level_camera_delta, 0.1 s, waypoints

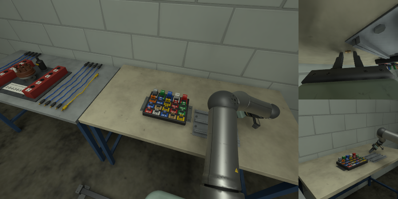R 512 673 563, -34 71 62, -88 0 -48, 31. Base. Camera 688, 0 71 70, 100 0 0

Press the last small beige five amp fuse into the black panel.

R500504500499499500500 B500500500
